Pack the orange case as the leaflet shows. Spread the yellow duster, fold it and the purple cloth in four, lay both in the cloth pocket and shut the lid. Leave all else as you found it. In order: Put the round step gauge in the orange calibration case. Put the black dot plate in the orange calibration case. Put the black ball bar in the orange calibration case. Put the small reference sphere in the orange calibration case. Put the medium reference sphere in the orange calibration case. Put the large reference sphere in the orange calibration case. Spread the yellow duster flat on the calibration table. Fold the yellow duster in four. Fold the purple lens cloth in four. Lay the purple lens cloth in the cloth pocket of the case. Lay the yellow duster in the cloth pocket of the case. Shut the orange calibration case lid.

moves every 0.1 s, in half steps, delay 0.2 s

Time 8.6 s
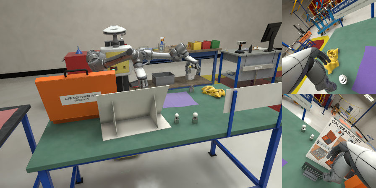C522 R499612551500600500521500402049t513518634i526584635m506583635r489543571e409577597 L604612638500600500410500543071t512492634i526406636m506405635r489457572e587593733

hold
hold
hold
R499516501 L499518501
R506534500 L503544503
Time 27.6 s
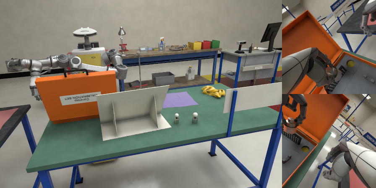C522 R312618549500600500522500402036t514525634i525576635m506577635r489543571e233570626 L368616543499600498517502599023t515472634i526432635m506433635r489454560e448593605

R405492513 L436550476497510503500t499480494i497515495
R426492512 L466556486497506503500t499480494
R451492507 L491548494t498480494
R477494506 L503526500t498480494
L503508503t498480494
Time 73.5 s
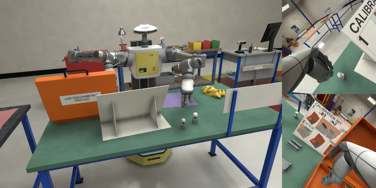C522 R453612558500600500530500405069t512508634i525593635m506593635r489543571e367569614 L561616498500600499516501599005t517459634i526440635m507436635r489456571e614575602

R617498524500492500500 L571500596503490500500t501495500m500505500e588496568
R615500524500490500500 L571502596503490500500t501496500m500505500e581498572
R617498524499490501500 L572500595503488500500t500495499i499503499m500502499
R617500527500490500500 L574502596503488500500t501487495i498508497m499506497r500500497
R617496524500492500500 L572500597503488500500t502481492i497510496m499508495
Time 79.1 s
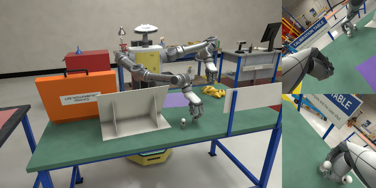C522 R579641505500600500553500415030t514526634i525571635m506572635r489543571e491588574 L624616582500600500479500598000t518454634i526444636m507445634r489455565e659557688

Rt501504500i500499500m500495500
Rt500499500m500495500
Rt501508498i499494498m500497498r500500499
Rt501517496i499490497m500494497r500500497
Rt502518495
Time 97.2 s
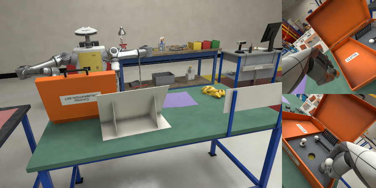C522 R344638580508600498550494413007t517537632i526563635m506558633r489547560e244593632 L443611603500600500478500598015t516468634i527437636m507436635r489453560e510569680

Rt498518494i497484494m500497499 Lt495479493
Rt498518494 Lt495479493
R500496500t498518494m500498500 Lt495479493
Rt498518494 Lt495479493
Rt498518494 Lt494479493
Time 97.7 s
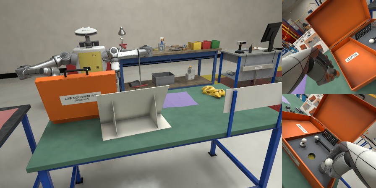C522 R344638580508600498550494413007t516537633i526562635m506557634r489547560e244593632 L443611603500600500478500598015t516468634i527437636m507436635r489453560e510569680

Rt498519494 Lt494479493
Rt498519494 Lt494479493
R500486503t498518494 Lt494479493
R500472503t497518494 Lt494479493
R500460503t497518494 Lt494479493
R500456503t497518493 Lt494479493
R500464503t497518493 Lt494479493
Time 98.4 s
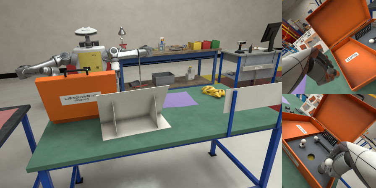C522 R344635580508600498550494413007t516537633i526562635m506557634r489547560e244591632 L443612603500600500478500598015t516468634i527437636m507436635r489453560e510569680

Rt497518493 Lt494479493
Rt497518494 Lt494479493
Rt496518494 Lt494479493
Rt496518494 Lt494479493
R501502501501500501500t496518494 Lt494479493
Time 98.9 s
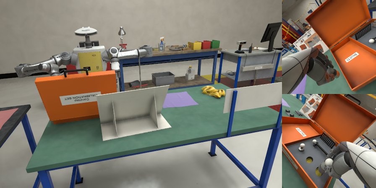C522 R344630580508600498550494413007t516537633i526562635m506557634r489547560e244589631 L443611603500600500478500598015t516468634i527437636m507436635r489453560e510569680

R501512501506500503500t496518493 Lt494479493
R500522500507500504500t496518493 Lt494479493i496513495
R500528500t496518493 Lt494479493
R500526500t496518493 Lt494479493i497513495
R501516501t495518494 Lt494479493
R501504501t495518494 Lt494479493
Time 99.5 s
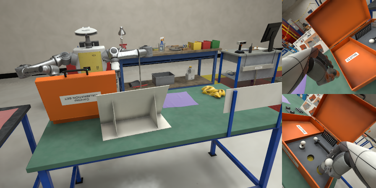C522 R344635580506600502550499413007t516537633i526562635m506557634r489547560e246591630 L443612603500600500478500598015t516468634i526436636m507436635r489453560e510569680

R503498503t495518494 Lt494479493
R501498504t495518494 Lt494479493
R500498506t495518493m500499499 Lt494479493
Rt495519493i497483493m500498499 Lt494479493
R499496504t495519493 Lt494480493
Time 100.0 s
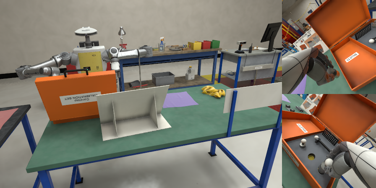C522 R344637580506600502550499413007t516537633i526562635m506557634r489547560e246592630 L443611603500600500478500598015t516468634i526437636m507436635r489453560e510569680

R497496503t495519493 Lt494480493
R497496503t495519493i495483494 Lt494479493
R497496500t494519493m500499500 Lt494479493
Rt494519493i495484494 Lt494479493
R500496500t494520493 Lt493479493
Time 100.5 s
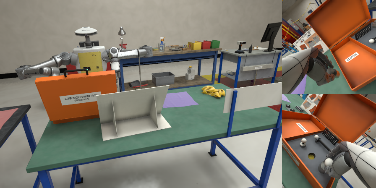C522 R344638580506600502550499413006t516537633i527562635m506557634r489547560e245592631 L443611603500600500478500598015t516468634i526437635m507437635r489453560e510569680

R503496500t494520493 Lt493479493
R504498501t494520493 Lt493479493
R501500504t494520493 Lt493479493
R499504504t494520493 Lt493479493
R499508504t494520493 Lt493479493
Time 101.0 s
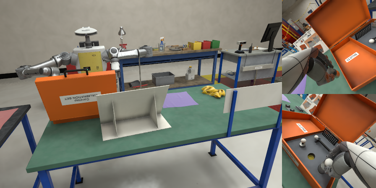C522 R344638580506600502550499413006t516537633i527562636m506557634r489547560e246592630 L443611603500600500478500598015t516468634i526437635m507437635r489453560e510569680

R500512503t494520493 Lt493479493
R500512503t494520493i495483493 Lt493479493
R500508503t494520493 Lt493479493
Rt494520493 Lt493479493
Rt494520493 Lt493479493
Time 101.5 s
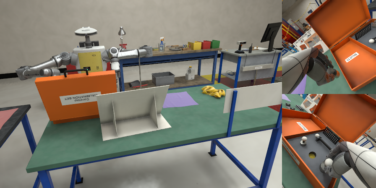C522 R344641580506600502550499413006t516537634i526562636m506556634r489547560e246594631 L443611603500600500478500598015t516468634i526437635m507437635r489453560e510569680

Rt494520493 Lt493479493
Rt493520492i497483493 Lt493479493
Rt493520492 Lt493479493
Rt493520493 Lt493479493
Rt493520493i496483493 Lt493479493
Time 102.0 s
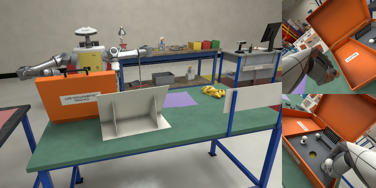C522 R344641580506600502550499413006t516537633i526562636m506556634r489547560e246594631 L443611603500600500478500598015t516468634i526437635m507437635r489453560e510569680

Rt493520493 Lt493479493
Rt493520493 Lt493479493
Rt493520493 Lt493479493
Rt493520493 Lt493479493
R500500503t495515495i496487495 L496496501t493479493
R500498503t498505499i499496499 L477498497500504500500t493479493
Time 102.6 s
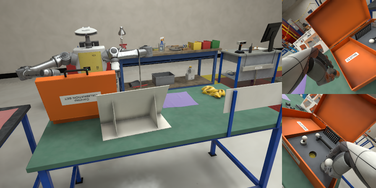C522 R344642580506600502550499413006t516537633i527562636m506557634r489547560e246594631 L443611603500600500478500598015t516468634i526437635m507437635r489453560e510569680

Rt500499500i500501500m500501500 L452500492501508501500t493479493
R499498501 L422502485503512500500t493479493
Ri500501500m500502500 L402500479503516500500t493479493
Rt500500499i500501500 L390502478504518501500t493479493
R499494501t500498500i500503500m500503500 L387502478504518501500t493479493e430508417
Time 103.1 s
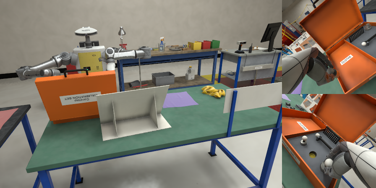C522 R344641580506600502550499413010t516534634i527563636m506558634r489547560e246594631 L431612600500600502484498599015t516468634i526437635m507437635r489453560e506570673

R499476501t499493500i500509499m500510500r500499503 L388502479504518501500t493479493e423506421
R500454503t498489500i500513499m500516500r500497506 L390500478501518501500t493479493e422504428
R501432504t498488500i500515498m500518500r500497507 L390502478501518501500t493479493e422504434
R499420504t498489500i498515499m500514501r500498507e501470493 L390502478503518503500t493479493
R473424504501504501500t498490501i498509501m500511501 L388502476503518503500t493479493
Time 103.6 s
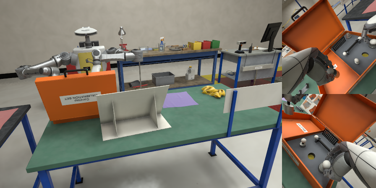C522 R344634580506600502550498413035t514524634i527577635m506574634r489544566e246590630 L400614593500600506502494600015t516468634i526437635m507437635r489453560e484572649

R446432506500510503500t499494500i499503501r500500503 L388502476503518503500t493479493
R419450507499516504500t500498500 L387500478503518503500t493479493
R402470510499520504500t500501500r500500501 L391506479503518503500t493479493e412504461
R395482509500522503500t500502500 L407528480501514501500t493479493e424516469
R394484507500522506500 L428550485500512503500t493479493e439530479
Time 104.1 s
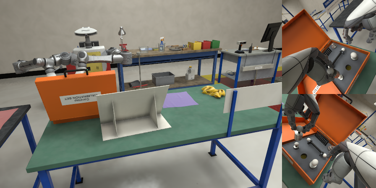C522 R331620581504600501542499409053t513515634i526585635m506585635r489544571e240581635 L374615587500599510516490598015t516468634i526437635m507437635r489453560e465573637

R400484507500520506500 L460558492t493479493i497513495
R408482507500520506500 L487548499t493479493
R426486509499516504500 L501530501499500501500t493479493
R446490506500512503500 Lt493479493
R470494504 Lt493479493
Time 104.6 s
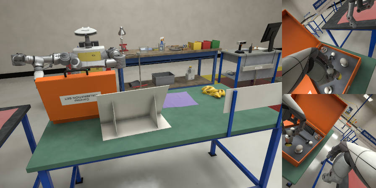C522 R305616582501600500525499403052t513517634i526585635m506585635r489543571e227569654 L360627584500599512523489597015t516468634i527437635m507437635r489453560e452579632

Lt493479493
Lt493479493
L503496503t493479493
Lt493479493
Lt493479493
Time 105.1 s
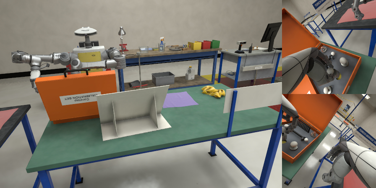C522 R300616582500600500521500402052t513517634i526585635m506585635r489543571e224564660 L361627584500599511523489597015t516468634i527437635m507437635r489453560e452580632

L503496503t493479493
R503498503 Lt493479493
Lt493479493
R503496503 L503496503t493479493
Lt493479493
Lt493479493
L501506501t493479493
L503520503500500497500t493479493
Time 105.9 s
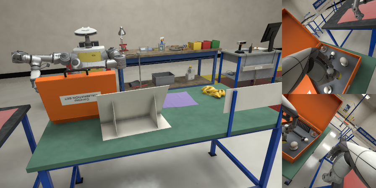C522 R300615582500600500521500402052t513517634i526585635m506585635r489543571e224564660 L361627584500599511523489597015t516468634i527437635m507437635r489453560e452580633

L503530503499500496500t493479493
L503528503t493479493
L501522501t493479493
L503518503t493479493
L501518504t493479493
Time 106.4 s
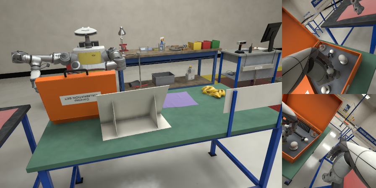C522 R300615582500600500521500402052t513517634i526585635m506585635r489543571e224564660 L361634584502599511523489597015t516468634i527437635m507437635r489453560e452584633

L500520503t493479493i497514494
L500518503t493479493
Lt493479493
Lt493479493i496513495
Lt493479493
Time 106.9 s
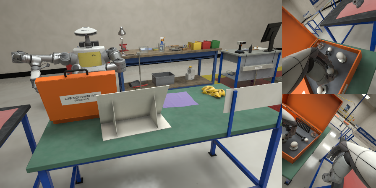C522 R300615582500600500521500402052t513517634i526585635m506585635r489543571e224564660 L361639584502599511523489597015t515468634i527437635m507437635r489453560e452587633

Lt493479493
R516500499t501503500i500497500m500496500 Lt496489497i499507497m500504498
R538502493t501507500i500493500m500493500 Lt500501500i501500500m500501500
R565504486499500501500t502510500i500490500m500490500 Lm500499500
R588506480t502511500i500489500m500490500 Li500499500
